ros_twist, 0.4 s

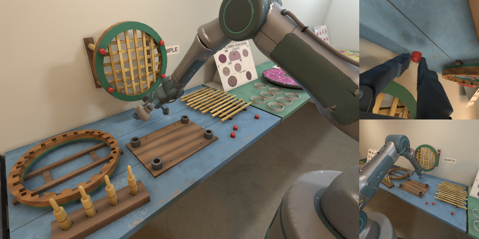R 790 232 66, 58 47 -67, -63 78 0, 21. Base. Camera 60 455 516, 71 -45 -54, -53 -85 0

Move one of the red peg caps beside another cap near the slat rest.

twist: {linear: {x: -0.163, y: -0.206, z: 0.042}, angular: {x: 0.00, y: 0.00, z: 0.20}}
gripper: {position: 0.012}
cmd_vel: {linear: {x: 0.000, y: 0.000}, angular: {z: 0.000}}
